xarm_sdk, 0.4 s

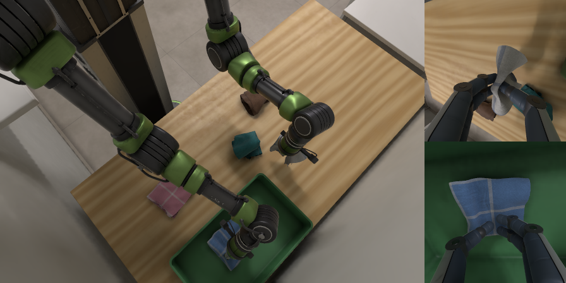R 617 -215 823, 3 -7 -100, 9 99 -6, 3, tips 0 -11 145, 12 10 146, -12 9 146. L 550 152 941, 6 43 -90, -12 -89 -43, 0, tips 0 11 144, 12 -3 146, -12 -3 147. Base. Camera 526 -238 1750, -21 25 -94, 75 66 1
right.set_servo_cartesian([617.3, -214.9, 823.1, -176.4, 1.9, 175.2])
right.set_gripper_position(22)
right.move_thumb(0.0, -10.7, 145.1)
right.move_index(11.5, 10.1, 146.4)
right.move_middle(-11.5, 9.2, 146.2)
left.set_servo_cartesian([550.0, 152.2, 941.3, -154.2, -0.1, -8.0])
left.set_gripper_position(0)
left.move_thumb(0.0, 11.1, 144.3)
left.move_index(11.5, -2.7, 146.1)
left.move_middle(-11.5, -2.8, 146.9)
base.move(0.0, 0.0, 0.0)

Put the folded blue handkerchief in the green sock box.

right.set_servo_cartesian([617.3, -214.3, 815.2, -176.0, 1.9, 175.2])
right.set_gripper_position(23)
right.move_thumb(0.0, -11.0, 145.2)
right.move_index(11.5, 9.6, 146.5)
right.move_middle(-11.5, 9.5, 146.4)
left.set_servo_cartesian([550.2, 152.1, 941.3, -154.2, -0.1, -8.0])
left.move_thumb(0.0, -12.1, 131.9)
left.move_index(11.5, 15.0, 135.6)
left.move_middle(-11.5, 17.1, 135.8)
base.move(-0.1, 0.1, 0.0)
